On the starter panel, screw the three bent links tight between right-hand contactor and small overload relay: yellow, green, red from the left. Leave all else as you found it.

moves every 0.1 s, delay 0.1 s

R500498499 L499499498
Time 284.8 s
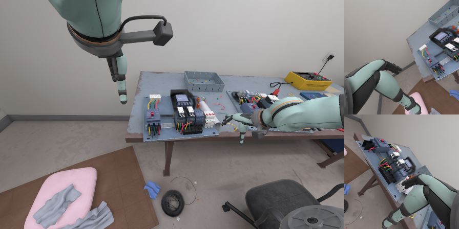C543 R571595327500600500461500592081t513490603i518589604m503590605e613505259 L477543311500600500538500408080t513510603i518411604m503410605e426493243 E477531

L500499499500500499500
L502500500500500497500
L505502501500499493500e498503503
L508504502499497488500e497504503
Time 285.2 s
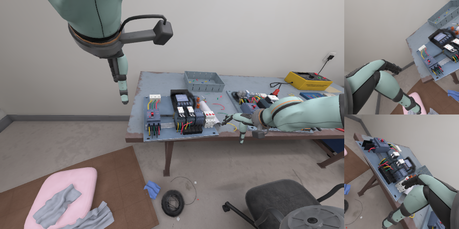C543 R571595327500600500461500592081t513490603i518589604m503590605e613505259 L479544311505600500539498408080t513510603i518411604m503410605e426494244 E477531

L511505504498496483500e495506504
R499499498 L515506506498495477500e492509505
L519504507497493471500e490511506
L521501509496490466500e488513507
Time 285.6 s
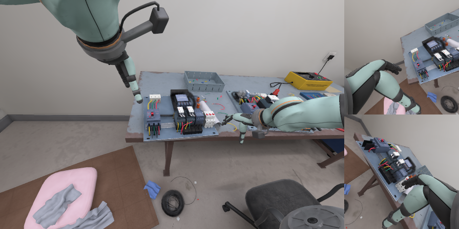C543 R571595327500600500461500592081t513490603i518589604m503590605e612505258 L487546314538593498543480412080t513510603i518411604m503411605e423497245 E477531

L522496512495487461500e487514507
L522490516493483455500e485516507
L518482521491479450500e485518508
L509475527489476446500e483520507
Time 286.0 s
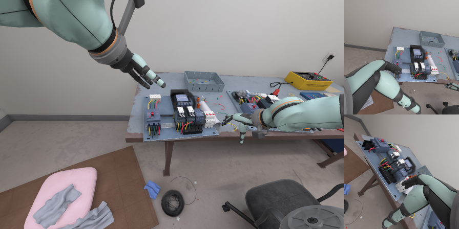C543 R571595327500600500461500592081t513490603i518589604m503590605e613505259 L498541322586551506538444427080t513510603i518411604m503410605e417503248 E477531

L496469534487473441500e482522506
L480465541485469437500e482523506
L460465547483466434500e482524505
L440468550483465432500
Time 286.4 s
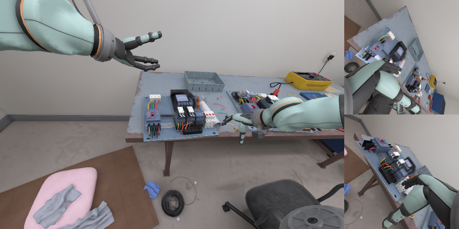C543 R571596327500600500461500592081t513490603i518589604m503590605e613505259 L490525342584471546495412453080t513510603i518411604m503410605e410512250 E477531

L419476549484462428500
L402481545486460424500
L394487535488461423500e490520503
L399491522491464424500e496514504
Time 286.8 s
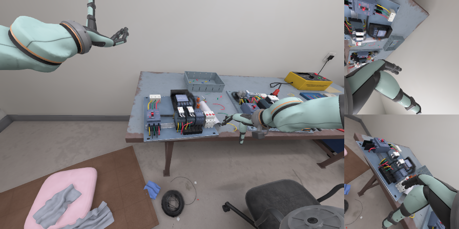C543 R571596327500600500461500592081t513490603i518589604m503590605e613505259 L448516363487442580434445449080t513510603i518411604m503410605e404521251 E477531

L414492509495468426500e500509505
L432495500497471429500e505505507
L449500495498474433500e508501507
L463506491497477437500e509500507
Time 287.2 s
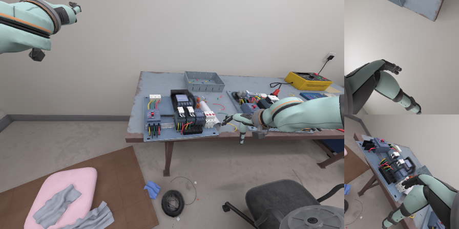C543 R571596327500600500461500592081t513490603i518589604m503590605e613505259 L414517364420503560441515421080t513510603i518411604m503410605e404523253 E477531

L474511487496479442500e508499506
L481517483493479448500e507499504
L485521479490480455500e505499503
L488522477488483464500e503500503
